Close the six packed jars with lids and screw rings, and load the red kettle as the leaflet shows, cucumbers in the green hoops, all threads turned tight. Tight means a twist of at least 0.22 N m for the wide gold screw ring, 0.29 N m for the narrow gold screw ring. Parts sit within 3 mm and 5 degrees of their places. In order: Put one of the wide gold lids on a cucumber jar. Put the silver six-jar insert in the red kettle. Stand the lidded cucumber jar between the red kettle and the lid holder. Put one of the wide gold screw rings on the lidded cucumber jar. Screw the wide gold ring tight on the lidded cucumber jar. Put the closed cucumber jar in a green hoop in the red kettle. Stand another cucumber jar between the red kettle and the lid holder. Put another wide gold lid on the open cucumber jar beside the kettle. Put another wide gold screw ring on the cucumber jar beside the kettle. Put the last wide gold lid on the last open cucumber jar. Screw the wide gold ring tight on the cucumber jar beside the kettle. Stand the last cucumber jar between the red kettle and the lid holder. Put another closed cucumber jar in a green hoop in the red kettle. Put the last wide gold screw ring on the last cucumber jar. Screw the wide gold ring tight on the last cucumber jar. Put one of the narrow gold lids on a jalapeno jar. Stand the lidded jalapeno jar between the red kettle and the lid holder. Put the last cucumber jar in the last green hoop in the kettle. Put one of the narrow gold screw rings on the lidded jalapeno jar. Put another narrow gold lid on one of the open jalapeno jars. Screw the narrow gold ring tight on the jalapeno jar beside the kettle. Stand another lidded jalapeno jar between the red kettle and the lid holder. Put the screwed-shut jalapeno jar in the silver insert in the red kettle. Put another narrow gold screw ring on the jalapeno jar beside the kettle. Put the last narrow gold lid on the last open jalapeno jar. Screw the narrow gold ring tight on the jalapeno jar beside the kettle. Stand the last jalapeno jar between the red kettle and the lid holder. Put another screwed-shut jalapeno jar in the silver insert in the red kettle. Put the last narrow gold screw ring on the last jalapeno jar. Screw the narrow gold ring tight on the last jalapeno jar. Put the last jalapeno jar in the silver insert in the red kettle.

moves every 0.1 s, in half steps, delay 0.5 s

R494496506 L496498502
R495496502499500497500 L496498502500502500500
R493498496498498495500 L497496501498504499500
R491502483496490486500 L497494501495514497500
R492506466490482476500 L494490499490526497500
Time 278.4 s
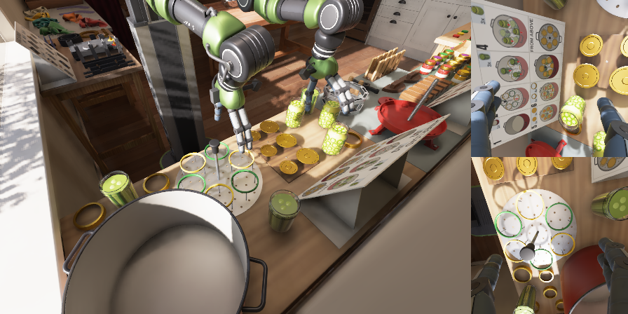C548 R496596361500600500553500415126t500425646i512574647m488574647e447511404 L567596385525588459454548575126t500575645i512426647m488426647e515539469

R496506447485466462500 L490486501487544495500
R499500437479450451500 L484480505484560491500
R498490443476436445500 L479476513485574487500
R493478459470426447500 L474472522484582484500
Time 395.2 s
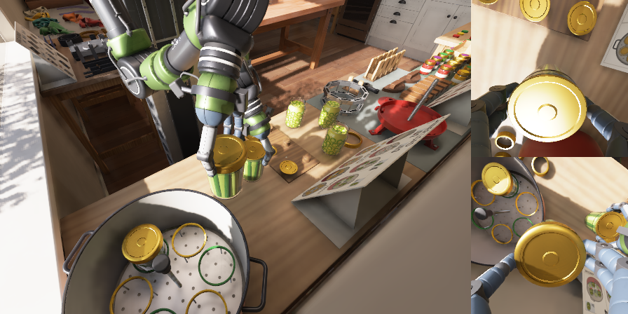C548 R492573316500600501536499593083t500450644i512550646m488551646e442565381 L510621359500600501571500429076t500546645i512453647m488453646e500571460

R491616471498472499500 L495540496
R495634486498472499500 L500528503
R500650497498476499500 L502514504
R500654503498482499500 L502502504500500500500
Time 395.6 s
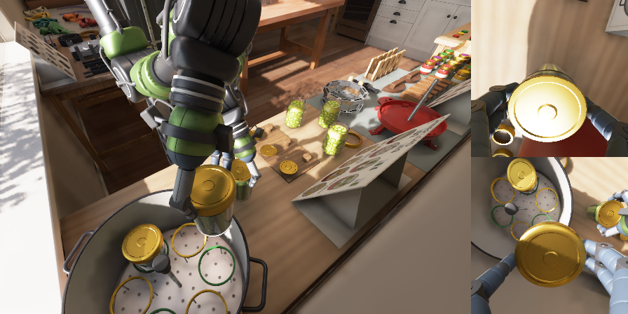C548 R487575296500600501537499593083t500450644i512550646m488551646e444560370 L502628346500600500565500424076t500546645i512453647m488453646e498569447

R501644506
R501626508
R501594508
R501566508
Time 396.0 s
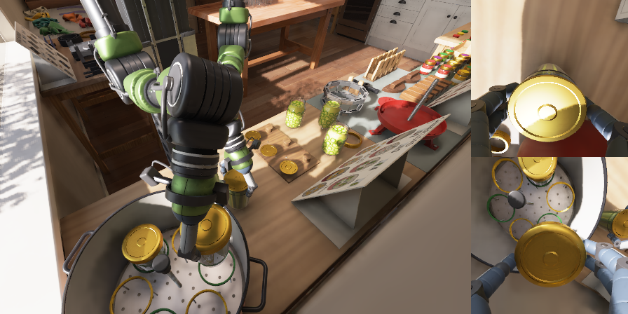C548 R486592290499600501524499597083t500450644i512550646m488551646e439563372 L501635345500600500565500424076t500546645i512453647m488453646e497568444

R501534508
hold
R501498506
hold
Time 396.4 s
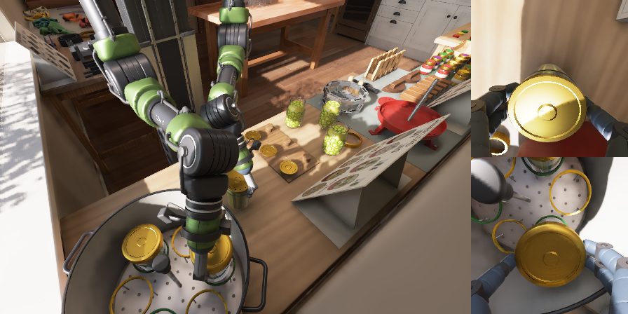C548 R486620290499600501516499599083t500450644i512550646m488551646e435565375 L501636345500600500565500424076t500546645i512453647m488453646e497568444

hold
hold
hold
L501496506
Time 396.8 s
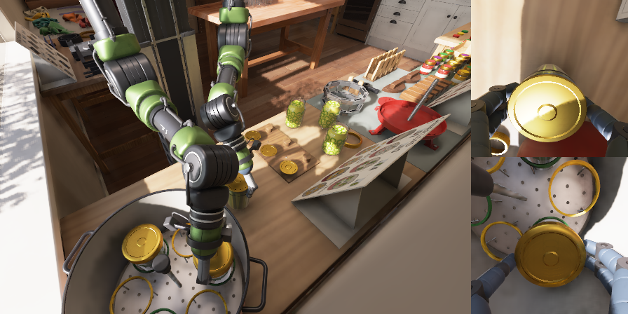C548 R486627290500600500516500599083t500450644i512550646m488551646e435565376 L501636345500600500565500424076t500546645i512453647m488453646e497568444

hold
hold
R499500504
R501508506
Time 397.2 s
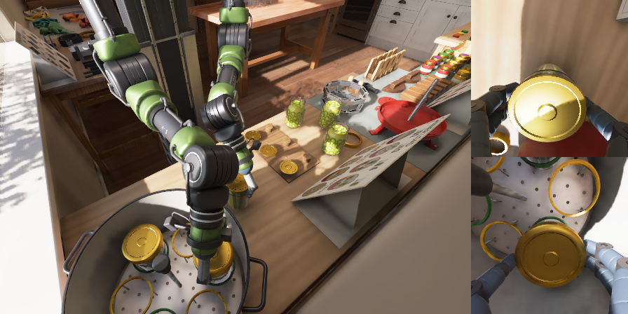C548 R486627290500600500516500599083t500450644i512550646m488551646e435565376 L501636345500600500565500424076t500546645i512453647m488453646e497568444

R502510504
R502506504
R500500503
hold
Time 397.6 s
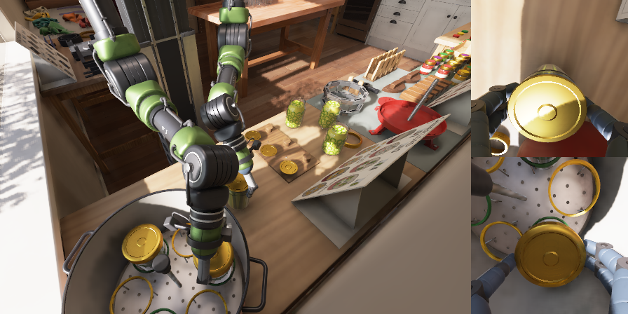C548 R486627290500600500516500599083t500450644i512550646m488551646e435565376 L501636345500600500565500424076t500546645i512453647m488453646e497568444

hold
R499502504t500526498i500479499m500480499 L500498503t500475497i500520498m500521498
R499500504t500509500i500493500m500493500 L500496503t500491500i500507500m500507500
R499488504t500499500i500501500m500501500 L500486503t500501500i500499500m500499500
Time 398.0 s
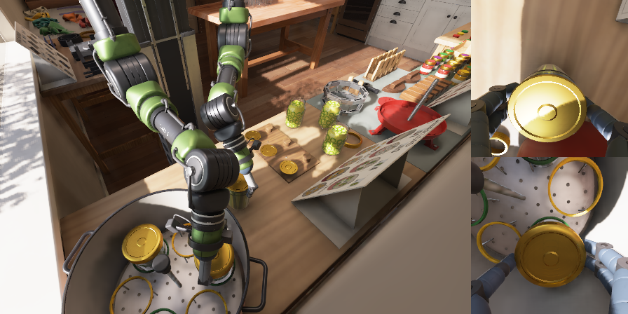C548 R486630290500600500516500599083t500450644i512550646m488551646e435565376 L501636345500600500565500424076t500546645i512453647m488453646e497568444

R499474504t500498500i500502500m500502500 L500472503t500502500i500498500m500498500
R500446503t500497500i500503500m500503500 L500446503t500503500i500497500m500497500
R499424504t500497500i500504500m500504500 L501424506t500504500i500497500m500497500
R493412507t500496500i500502500m500502500 L504406515t500512500i500489500m500489500
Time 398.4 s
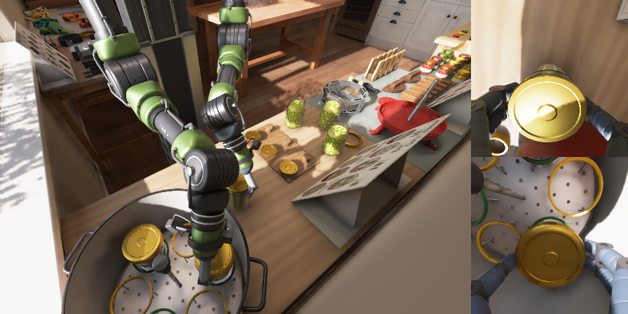C548 R486630290500600500516500599084t500450644i512550646m488551646e435565375 L501636345500600500565500424076t500546645i512453647m488453646e497568444

R483412510500502500500t500498501m500500501 L506396526i500491500m500491500
R471414513t500500501i500499501 L513398544i500494500m500494500
R460420518500504500500 L519408566m500499500
R454434519500506500500m500499500 L530428591500498500500
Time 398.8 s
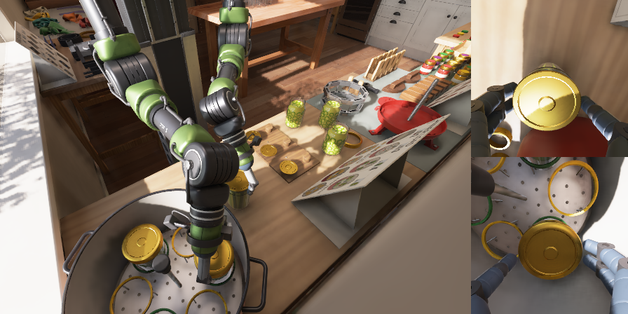C548 R486624290500600500516500599089t500447644i512553646m488553646e435565376 L501631345500600500565500424082t500549645i512450647m488450646e497568444

R456450520502506501500 L541442611500496500500
R471468513 L552464629500492500500
R486484509 L563480639503490500500
L573500641503486500500
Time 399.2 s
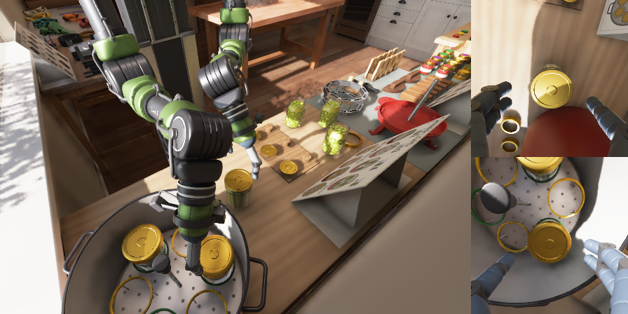C548 R483610292500600500517500599093t500444645i512554646m488555647e434566377 L503613350500600500565500424102t500560645i512441647m488441647e498569448

L584512637503482500500
L593520631501476498500
L598524625501472498500
L606526616501468498500
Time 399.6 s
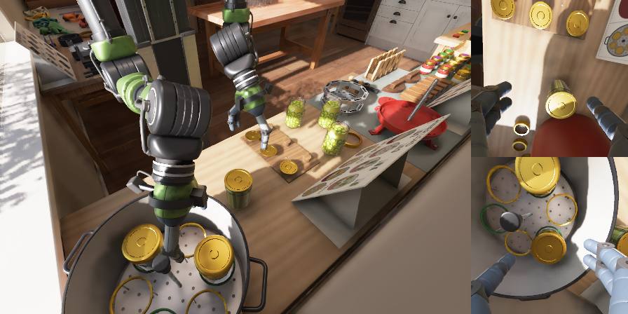C548 R476601294500600500520500598092t500445645i512554647m488554647e431567379 L510604369500600499567499426102t500560645i512441647m488441647e500572463

L615528608501464498500
L624528595501462498500
L632530583501462498500
L640528569501464498500
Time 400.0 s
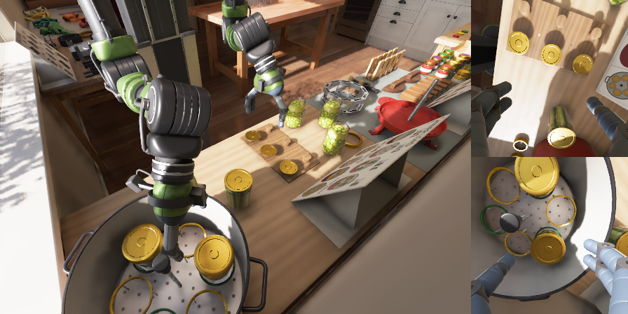C548 R476601295500600501520499598092t500445645i512554647m488554647e431567379 L525606392500600500575500434102t500560645i512441647m488441647e498571484

L647528559501466498500
L654528547500472497500
L656528536501476496500
L660526524501482496500
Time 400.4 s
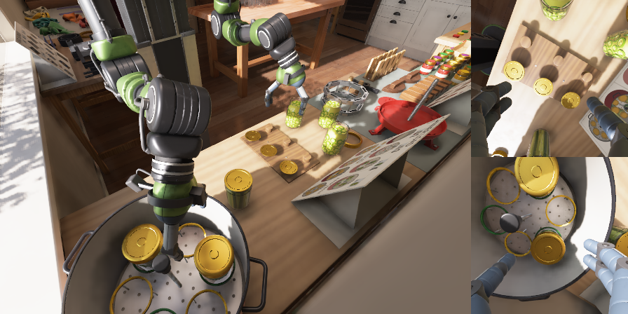C548 R476601295500600500520500598092t500445645i512554647m488554647e431567379 L544611410499600500587501451102t500560645i512441647m488441647e489569493

L660528514501486498500
L657536505501492498500
L653546497501494498500
L639562492
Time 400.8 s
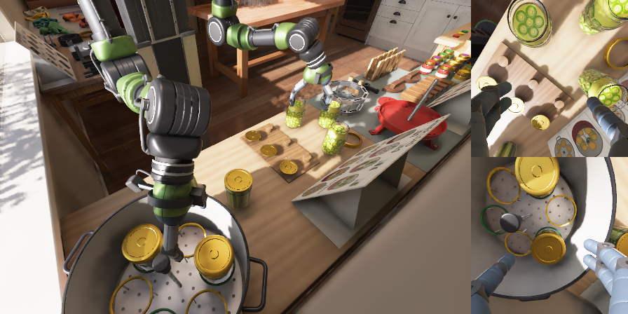C548 R476601294500600500520500598092t500445645i512554647m488554647e431567379 L570616419499600499595501468102t500560645i512441647m488441647e488571483

L623576487
L595592487
L568598488
L539588494
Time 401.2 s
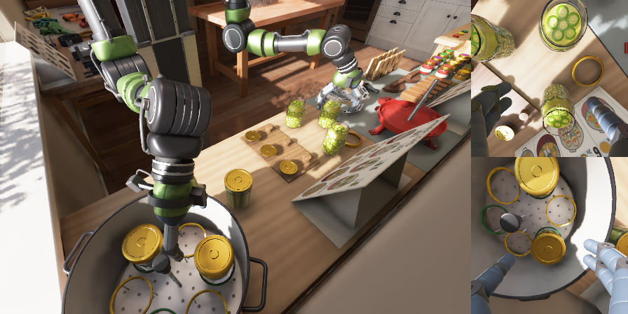C548 R476601295500600500520500598092t500445645i512554647m488554647e431567379 L596621422499600500597501476102t500560645i512441647m488441647e503572470

L518570496
L507542497
hold
hold
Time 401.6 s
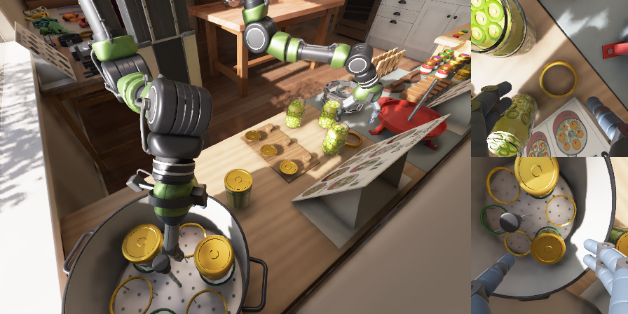C548 R476601295500600500520500598092t500445645i512554647m488554647e430567380 L617635420499600500597502477102t500560645i512441647m488441647e521569461

hold
L497498500
hold
hold
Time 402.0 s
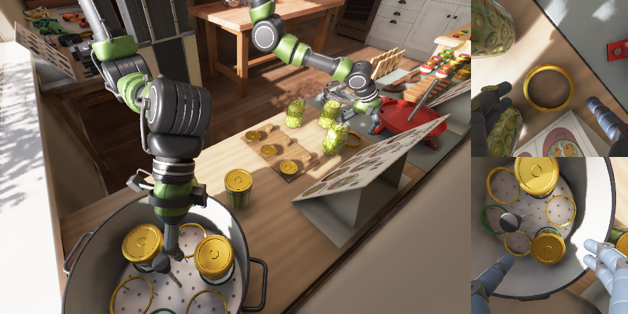C548 R476601295500600500520500598092t500445645i512554647m488554647e430567380 L621647419499600500597501477102t500560645i512441647m488441647e528567458

hold
R498498499
hold
hold
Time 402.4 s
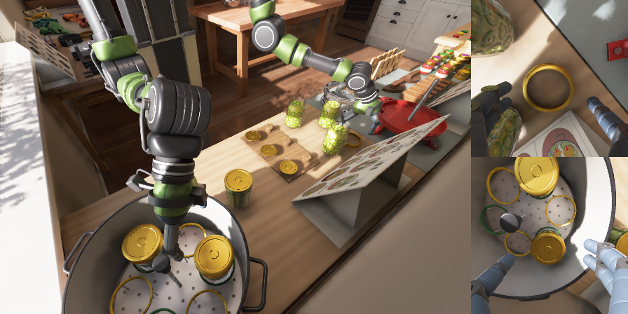C548 R476601295500600500520500598092t500445645i512554647m488554647e430567380 L621647419500600500597500477102t500560645i512441647m488441647e528567458

R499498502
hold
hold
L498514499
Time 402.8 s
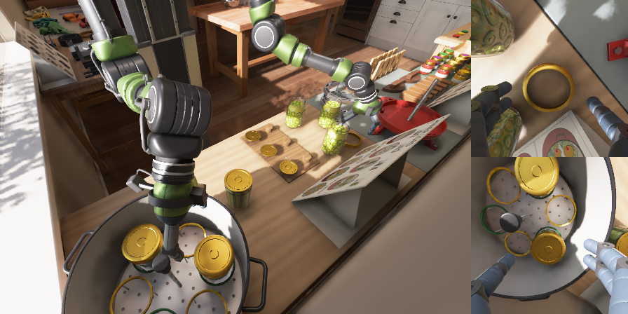C548 R476601294500600500520500598092t500445645i512554647m488554647e430567379 L621647419500600500597500477102t500560645i512441647m488441647e528567458

L498532499
L498544499
L498544499
L497536500
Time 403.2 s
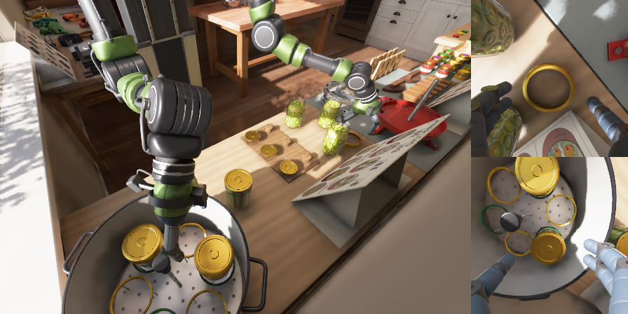C548 R476601294500600500520500598092t500445645i512554647m488554647e431567379 L621647419500600500597500477102t500560645i512441647m488441647e528567458

L497526500
hold
hold
hold
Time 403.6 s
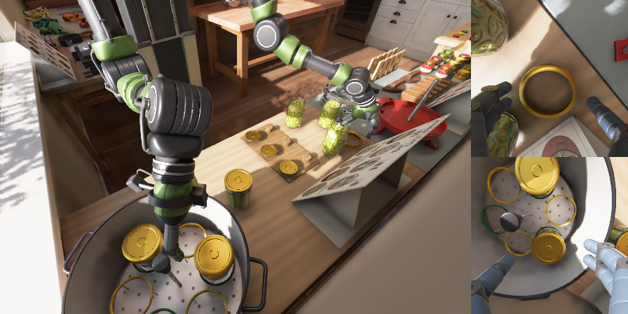C548 R476601294500600500520500598092t500445645i512554647m488554647e431567379 L621653419500600500597501477102t500560645i512441647m488441647e530566457

hold
hold
hold
L497498500
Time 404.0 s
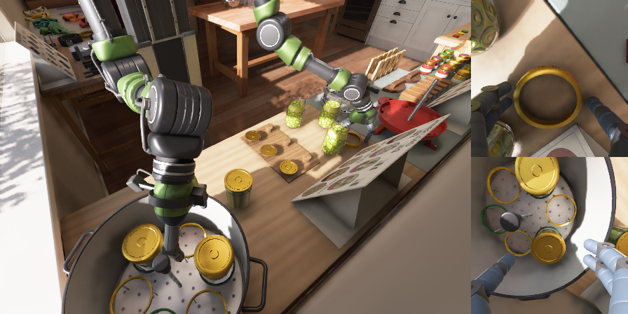C548 R476601294500600500520500598092t500445645i512554647m488554647e431567379 L621657418500600500597500477102t500560645i512441647m488441647e532565456

hold
hold
L498498499t500491500i500508500m500508500
Lt500487500i500511500m500512500
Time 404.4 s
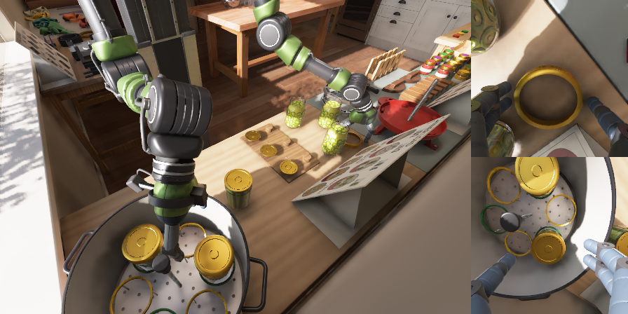C548 R476601294500600500520500598092t500445645i512554647m488554647e431567379 L621657418500600500597500477102t500560645i512441647m488441647e532565456

Lt500487500i500511500m500512500
Lt500499500i500504500m500504500
Lt500489500i500507500m500508500
Lt500476499i500517500m500518500
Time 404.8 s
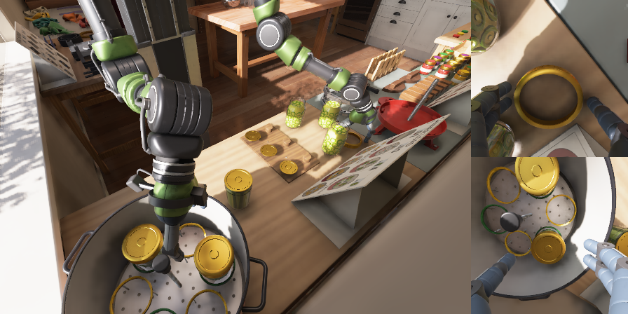C548 R476601294500600500520500598092t500445645i512554647m488554647e431567379 L620657418500600500597500477102t500560645i512441647m488441647e532565456

Lt500465496i500524499m500525499
hold
Lt500466494i500527497m500529497
hold
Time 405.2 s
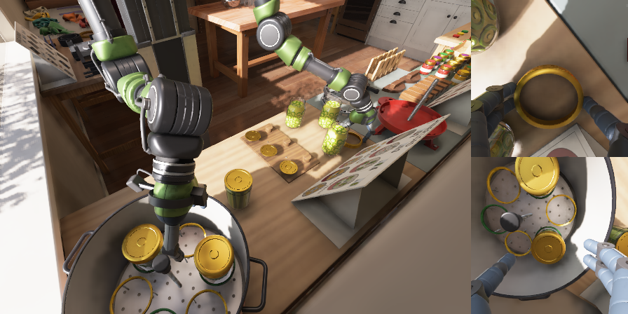C548 R476601294500600500520500598092t500445645i512554647m488554647e431567379 L620657418500600500597500477087t500553645i512449647m488448646e532565456

Li500528497
hold
L496490502
L496476502
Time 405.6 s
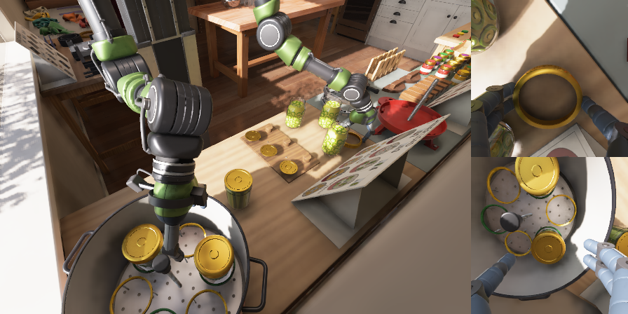C548 R476601294500600500520500598092t500445645i512554647m488554647e431567379 L620657418500600500597500477084t500549645i512449647m488448646e532565456

L497452500
L500422500
L494392498
L483372493500502500500
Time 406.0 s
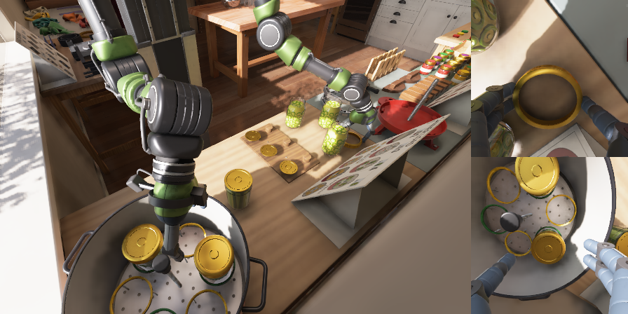C548 R476601294500600500520500598092t500445645i512554647m488554647e431567379 L620657418500600500597500477083t500549645i512449647m488448646e532565456

L468366482500506500500
L451372472500510500500
L432390461500514500500
L416406452500518500500
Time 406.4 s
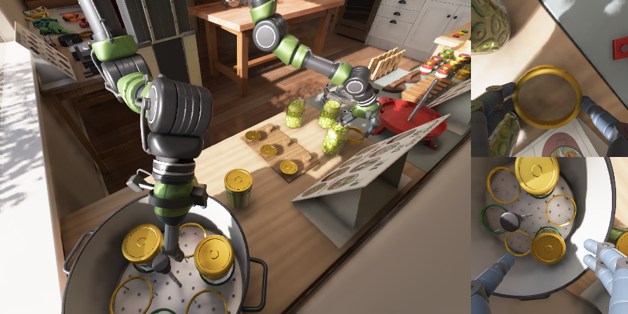C548 R476601294500600500520500598092t500445645i512554647m488554647e431567379 L620648418500600500597500477083t500549645i512449647m488448646e529566458

L402428441500522503500
L386444432500526503500
L373462423500530503500
L364476419499534502500
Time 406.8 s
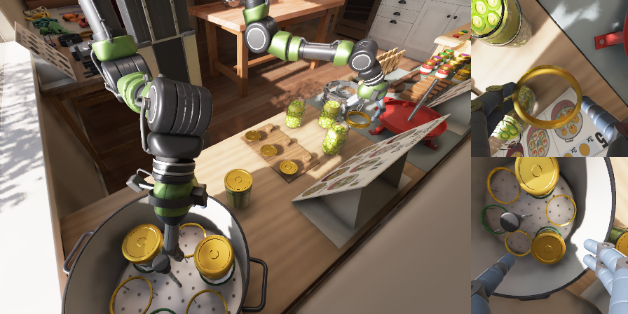C548 R476601294500600500520500598092t500445645i512554647m488554647e431567379 L615626415501600500596499473083t500549645i512449647m488448646e522569460

L359486415499538502500
L357492414499540502500
L356494413499540502500
L356496413499542502500
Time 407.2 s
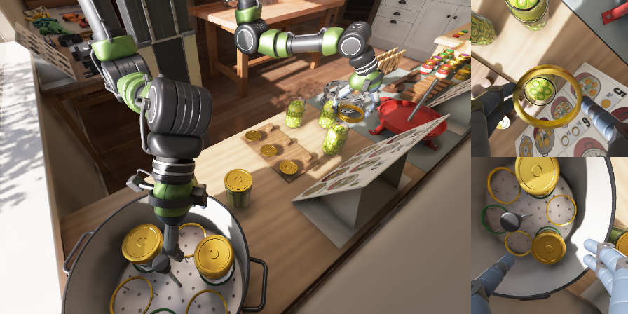C548 R476601294500600500520500598092t500445645i512554647m488554647e431567379 L598614405501600500592500461083t500549645i512449647m488448646e514571462

L356496413499542502500
L354498415499542502500
L354498415499542502500
L354496415499542502500
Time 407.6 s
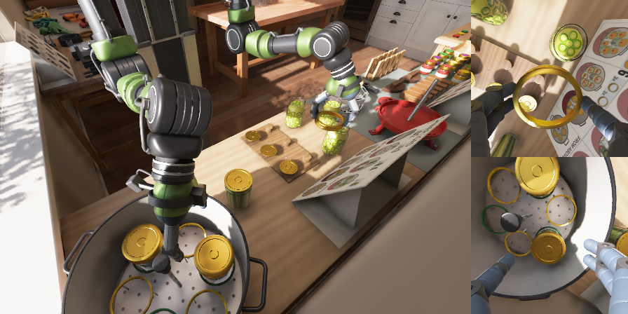C548 R476601294500600500520500598092t500445645i512554647m488554647e431567379 L574611390501600500581500441083t500549645i512449647m488448646e506572465

L356496413500540503500
L356496413500540503500
L357498414499538502500
L359502415499536502500
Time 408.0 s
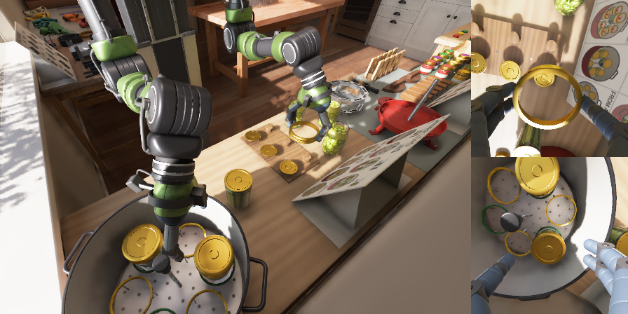C548 R476601294500600500520500598092t500445645i512554647m488554647e431567379 L553610377501600500567500425083t500549645i512449647m488448646e503572466

L370520424499532502500
L391544436499526502500
L423562457499518502500
L456566476499510502500
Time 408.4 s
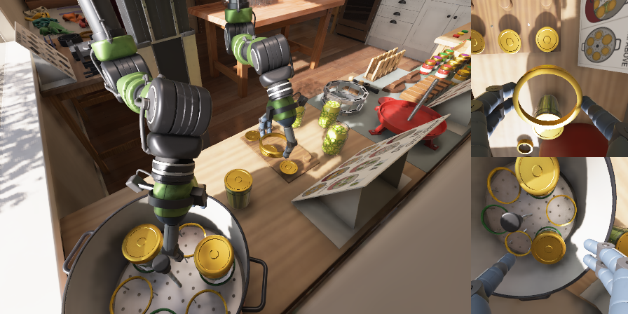C548 R476601294500600500520500598092t500445645i512554647m488554647e431567379 L525610360501600501544500410083t500549645i512449647m488448646e502571460

L480554490
hold
L499512502
hold
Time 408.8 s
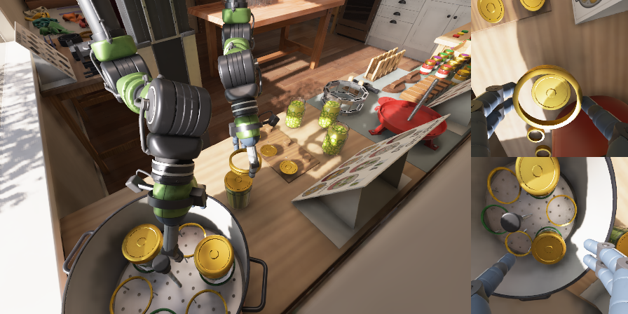C548 R476601294500600500520500598092t500445645i512554647m488554647e431567379 L504614347501600501527501404083t500549645i512449647m488448646e500570450

hold
hold
hold
hold
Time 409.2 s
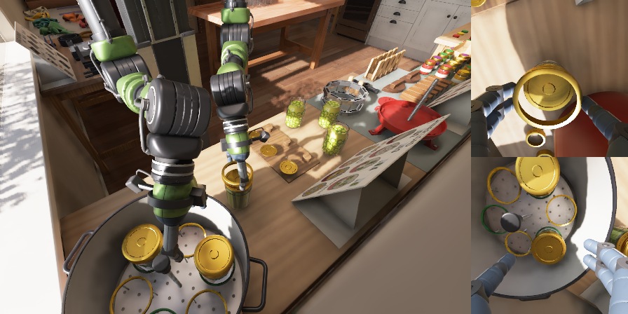C548 R476601294500600501520500598092t500445645i512554647m488554647e431567379 L500622345500600500524500403083t500549645i512449647m488448646e499569448

hold
L502498504
hold
hold
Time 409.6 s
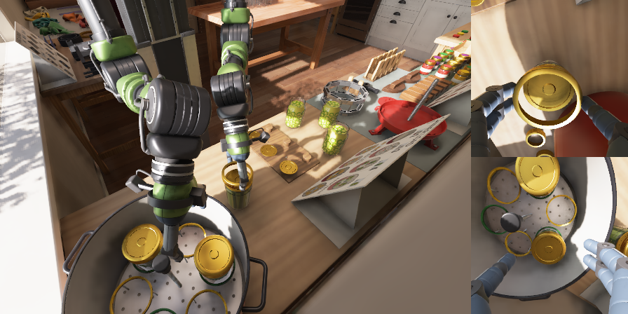C548 R476601294500600501520499598092t500445645i512554647m488554647e431567379 L500623345500600500524500403083t500549645i512449647m488448646e499569448

hold
L502512501
L503522500
L503530500
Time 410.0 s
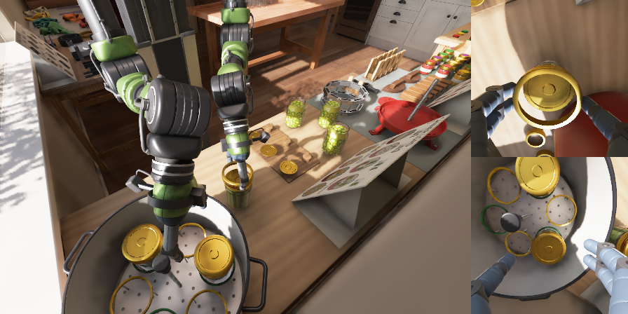C548 R476601294500600501520499598092t500445645i512554647m488554647e431567379 L501623345500600500524500403083t500549645i512449647m488448646e499569448

L502528501
L500524503
L500516503
L500510503
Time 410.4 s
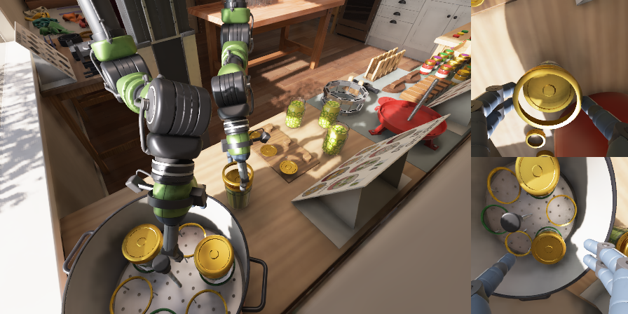C548 R476601294500600501520500598092t500445645i512554647m488554647e431567379 L501624345500600500524500403083t500549645i512449647m488448646e499569448

hold
hold
hold
Rt500498500i500502500m500502500 L502500501t500475497i500521499m500522499
